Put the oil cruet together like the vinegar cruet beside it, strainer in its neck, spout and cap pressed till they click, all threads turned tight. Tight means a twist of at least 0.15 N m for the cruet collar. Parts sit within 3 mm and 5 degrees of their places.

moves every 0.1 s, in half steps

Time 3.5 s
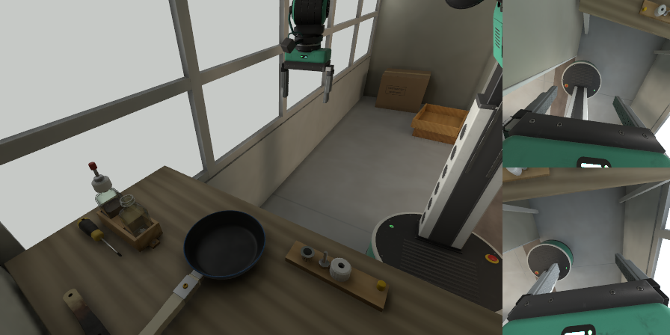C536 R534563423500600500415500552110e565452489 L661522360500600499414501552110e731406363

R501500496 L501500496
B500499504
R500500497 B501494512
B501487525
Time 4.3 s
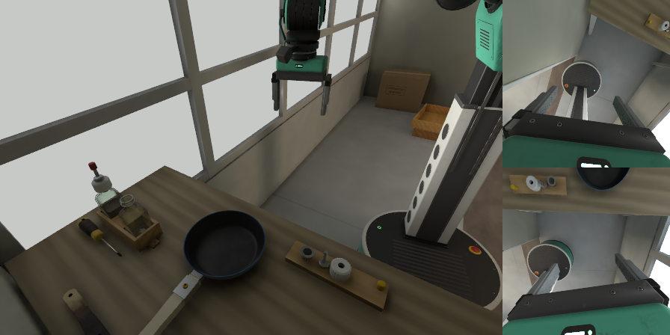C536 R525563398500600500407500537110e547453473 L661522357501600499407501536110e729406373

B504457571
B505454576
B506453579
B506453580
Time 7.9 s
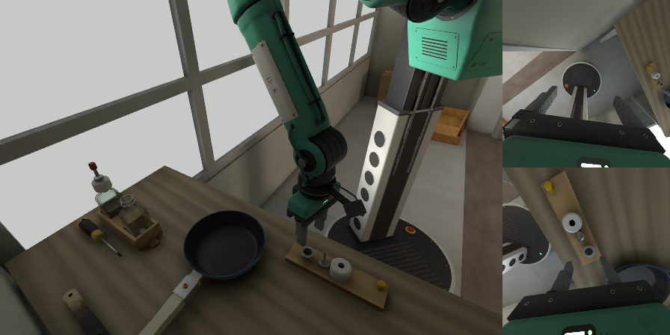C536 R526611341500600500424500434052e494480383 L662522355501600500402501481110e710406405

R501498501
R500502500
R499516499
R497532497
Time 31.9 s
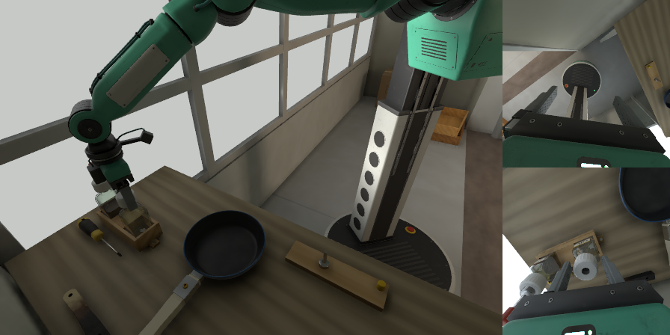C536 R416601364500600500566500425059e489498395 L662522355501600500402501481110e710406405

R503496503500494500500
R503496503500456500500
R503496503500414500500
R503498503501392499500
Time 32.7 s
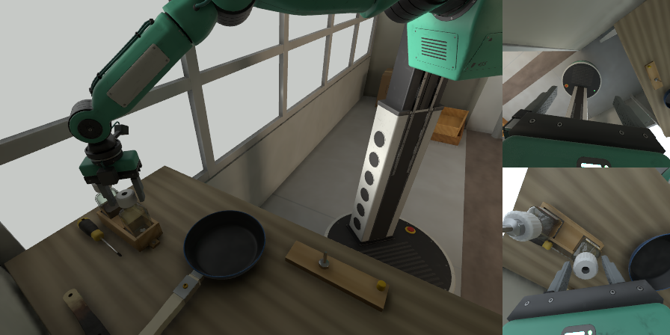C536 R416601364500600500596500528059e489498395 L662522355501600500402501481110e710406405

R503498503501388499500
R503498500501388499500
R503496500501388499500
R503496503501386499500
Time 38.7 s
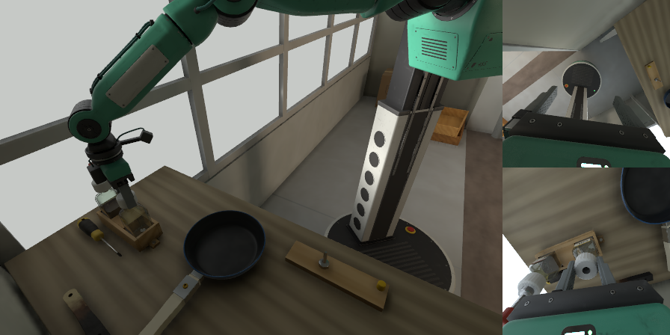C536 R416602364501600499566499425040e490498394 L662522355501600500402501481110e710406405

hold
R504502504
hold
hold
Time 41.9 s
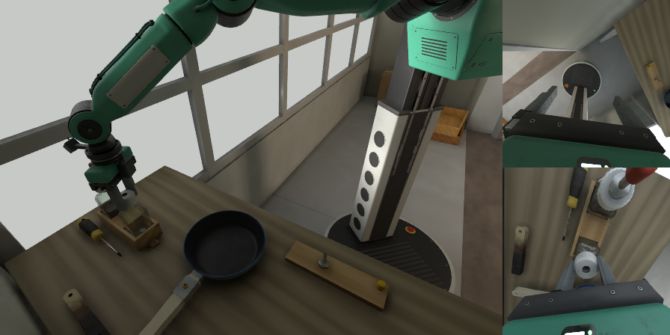C536 R416602364500600500511500599042e489498395 L662522355501600500402501481110e710406405

R501498501499542501490
R503500503499580501490
R500500503499600501500
R500500503500602503500
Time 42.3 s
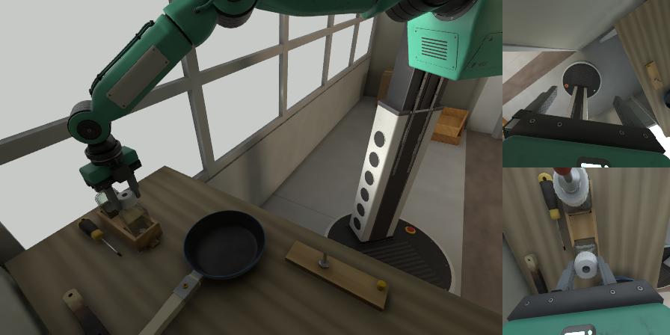C536 R416602363501600500556500583042e489498394 L662522355501600500402501481110e710406405

R500500503500604503500
R499502504500604503500
R499502504500604503500
R500502506499604504500
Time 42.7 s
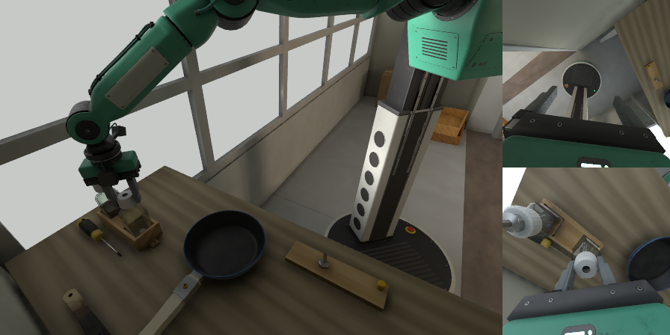C536 R416602363502600500599498513042e490499393 L662522355501600500402501481110e710406405

R499504507500604506500
R499504507500598503500
R500502503500564503500
R500502503500530503500
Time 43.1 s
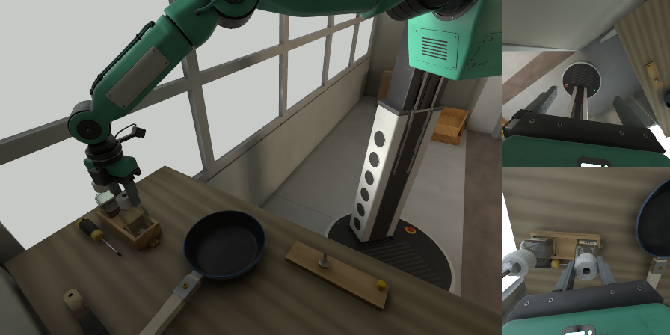C536 R416602364501600500593499462041e490499393 L662522355501600500402501481110e710406405

hold
hold
R497502503499506501521
hold
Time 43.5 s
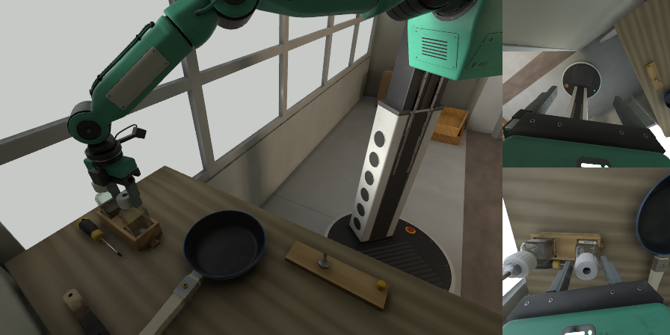C536 R416602364501600500592499461056e490499393 L662522355501600500402501481110e710406405

R500502503
hold
R503490503
R503470503
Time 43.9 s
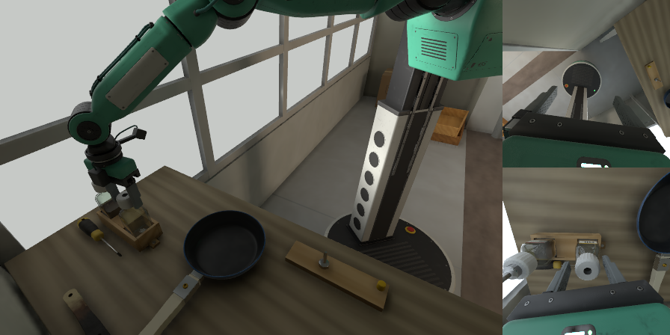C536 R415602364500600500591500459062e490499394 L662522355501600500402501481110e710406405

R504448501500498500500
R516426499500480500500e498442527
R531418495500458500500e502426542
R564442488500448500500e505426548
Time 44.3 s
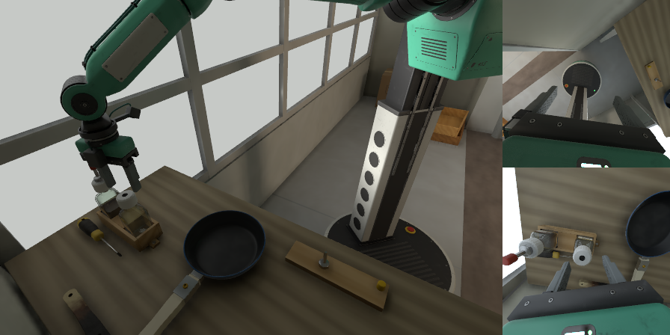C536 R420588363500600500597500477062e490486399 L662522355501600500402501481110e710406405

R594476481501448499500e508438540
R611498476500450497500e510448527
R609502474499450499500
R611506476499450499500
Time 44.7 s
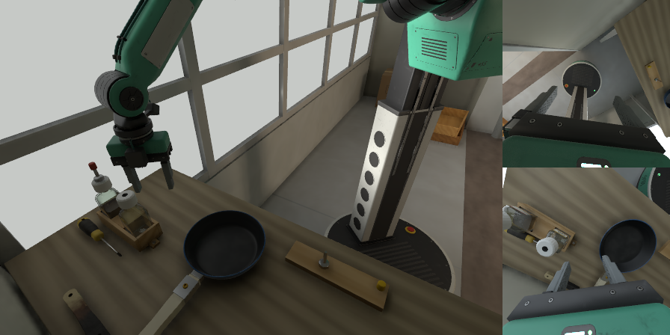C536 R442587357500600500599500515062e492473406 L662522355501600500402501481110e710406405

R611504476501450499500
R611504476501450499500
R612506477500450497500
R609508477499452499500
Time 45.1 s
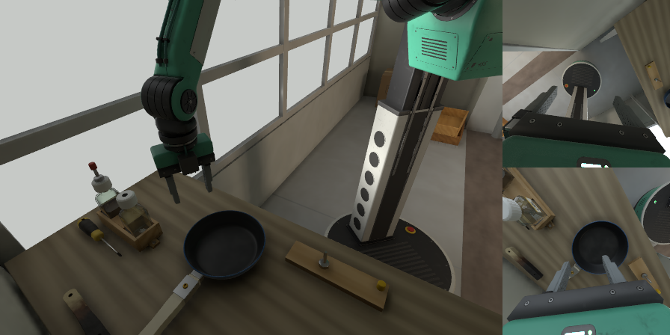C536 R465589352500600501587500549062e495466407 L662522355501600500402501481110e710406405

R611510476499452499500
R611512476500450497500
R609516477500450497500
R606520477499450499500
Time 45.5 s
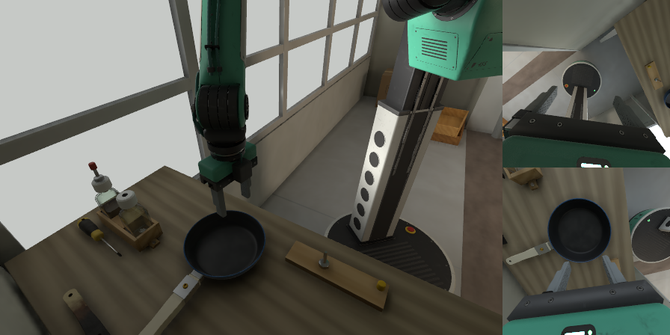C536 R485591347500600500567500574062e495464404 L662522355501600500402501481110e710406405

R609526477500450500500
R608530478500450500500e493532462
R605534478499450499500e492542460
R602540478500450497500
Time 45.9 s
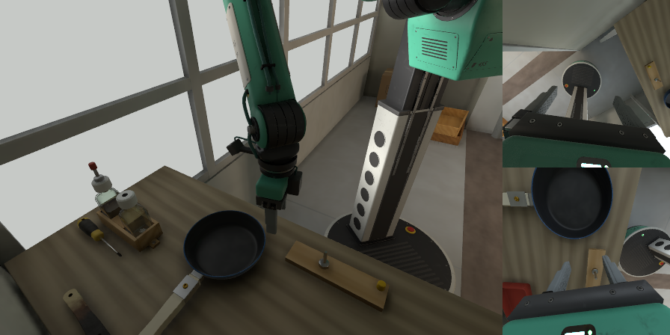C536 R507598342499600500535500594062e494470397 L662522355501600500402501481110e710406405

R602542478501450499500
R598542480500452500500
R589538482499456499500
R571528486499466499500
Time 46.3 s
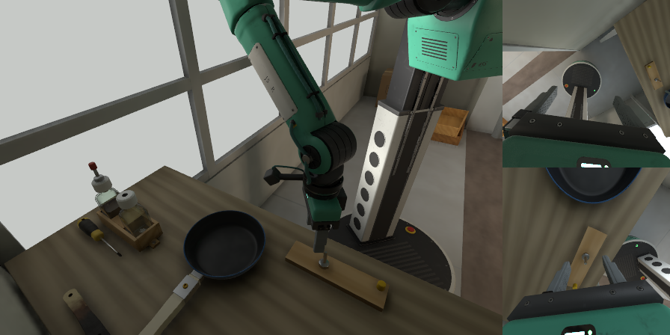C536 R529608336500600500498500600062e491487392 L662522355501600500402501481110e710406406

R550518491500478500500
R525508497500490500500
R508500500
hold
hold
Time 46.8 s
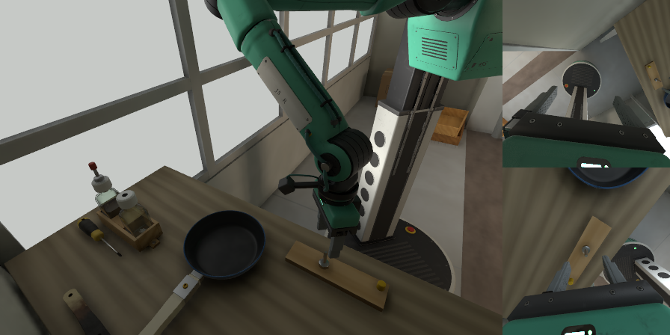C536 R533610335500600501491499600062e490494391 L662522355501600500402501481110e710406406

hold
hold
R500500503
hold
R500498503
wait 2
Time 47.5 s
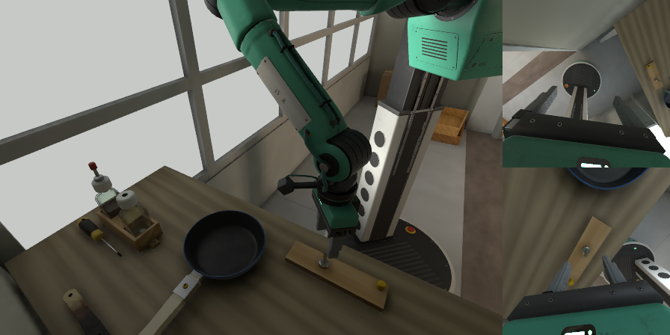C536 R533610335500600501491499600062e490494391 L662522355501600500402501481110e710406405

R504514501500498500466
R507532501
R508544503
R506546503
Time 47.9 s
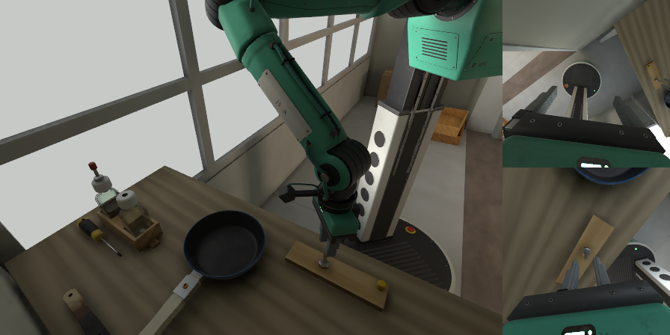C536 R534616335500600501490499599028e490500390 L662522355501600500402501481110e710406405

R503546503
R503544503
R503536503
R501528501
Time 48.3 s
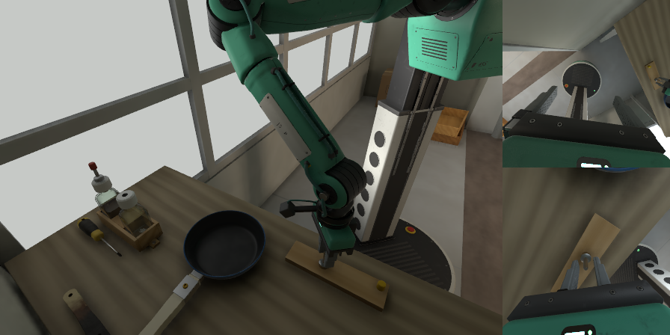C536 R534624335500600501490499600028e491509389 L662522355501600500402501481110e710406406

R500514503
R501504504
hold
hold
